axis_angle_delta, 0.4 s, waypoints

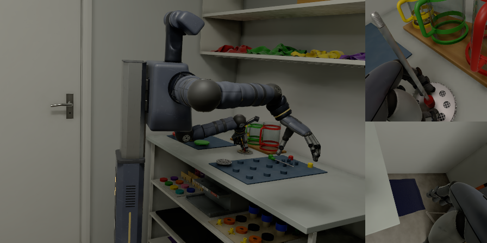R 400 -440 240, 0 0 -100, 87 -50 0, 96, tips 15 -12 123, 21 106 124, 4 106 125, -13 107 122, -28 104 102. L 587 434 27, 35 -2 -94, -8 -100 0, 30, tips 15 -24 124, 24 -69 125, 6 -69 126, -10 -41 66, -21 -39 60. Base. Camera -263 -1557 565, 23 96 -19, 97 -22 5

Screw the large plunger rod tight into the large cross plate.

right position: 0.0 0.0 0.0
left position: 0.0 -0.2 0.0; rotation: -0.05 0.15 0.99 4.6; gripper: 3.0; thumb: 0.0 0.0 0.0; index: 0.0 0.0 0.0; middle: 0.0 -0.1 0.0; ring: 0.0 0.0 0.0; little: 0.0 0.0 0.0
base: 0.0 0.0 0.0
